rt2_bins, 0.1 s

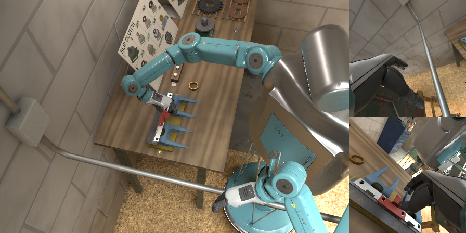R 313 -459 970, -8 9 -99, -64 76 12, 34, tips 15 22 124, 21 71 125, 4 72 125. L 408 60 1263, 0 0 -100, -90 43 0, 96, tips 15 12 123, 21 -106 124, 4 -107 125. Base. Camera 662 192 2256, -25 -41 -88, -81 58 -5

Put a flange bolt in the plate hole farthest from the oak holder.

0 128 128 131 128 128 128 165 128 128 128 128 128 128 128 128 128 128 128 128 128 128 128 0 128 128 128 128 128 128 128 128 128 128 128 128
